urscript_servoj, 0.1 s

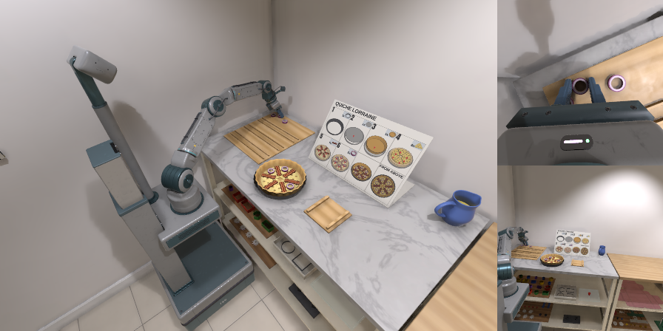R joints -28 58 -32 48 15 57 28, 810 148 24, 41 -15 -90, -34 -94 0, 32. Torso joints 377. Base. Camera -109 -882 820, 40 64 -65, 80 -60 -10
servoj([-0.4832, 1.0106, -0.5668, 0.8312, 0.2685, 0.9918, 0.4910])
rq_move(180)
set_torso([0.377])
set_base([0.000, 0.000, 0.0000])

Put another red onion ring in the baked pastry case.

servoj([-0.4778, 0.9745, -0.5613, 0.8356, 0.2621, 1.0147, 0.4628])
rq_move(188)
set_base([0.000, 0.000, 0.0003])
